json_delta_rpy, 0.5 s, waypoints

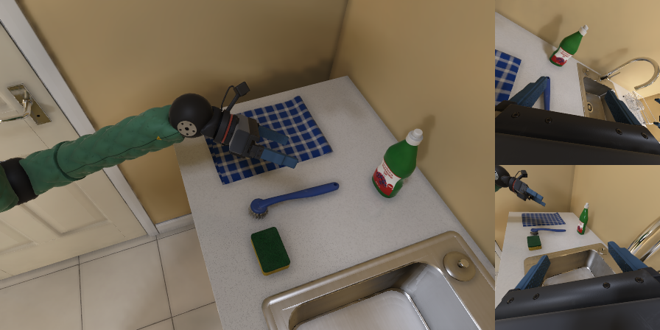R 792 -84 250, 47 83 -28, 85 -35 39, 110. L 809 395 200, 83 -44 -35, -23 -83 50, 110. Camera 607 24 758, 17 54 -83, 95 -32 -2

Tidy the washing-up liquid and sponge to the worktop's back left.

{"right": {"position": {"x": 0.0, "y": 0.1, "z": 0.2}, "rotation": {"roll": 0.1, "pitch": -0.1, "yaw": 0.1}}, "left": {"position": {"x": 139.1, "y": -59.9, "z": -40.8}, "rotation": {"roll": 21.7, "pitch": 2.8, "yaw": 3.2}}}
